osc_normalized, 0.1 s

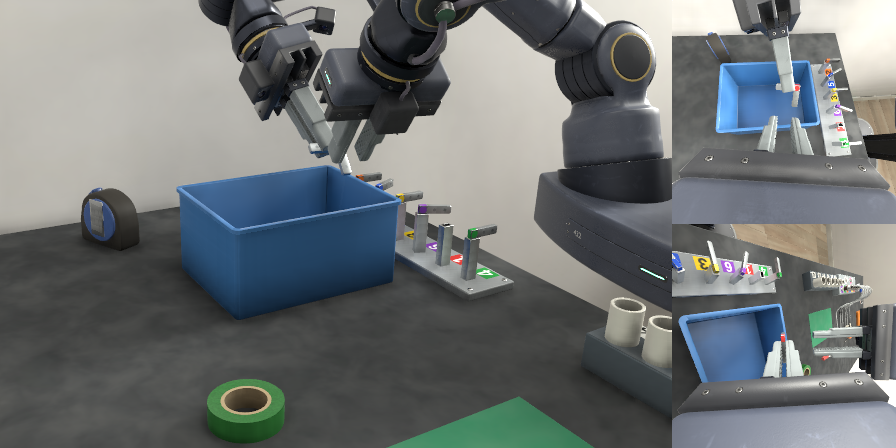R 562 -76 1008, -27 68 -68, -2 70 71, 5. L 563 -2 1021, 0 -61 -79, -100 0 0, 19. Camera 884 676 1222, -39 -85 -35, -92 40 4

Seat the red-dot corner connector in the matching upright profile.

[-0.072, 0.030, -0.008, -0.115, -0.010, 0.019, 1.00, 0.002, 0.114, 0.050, 0.000, 0.000, 0.000, 0.65]
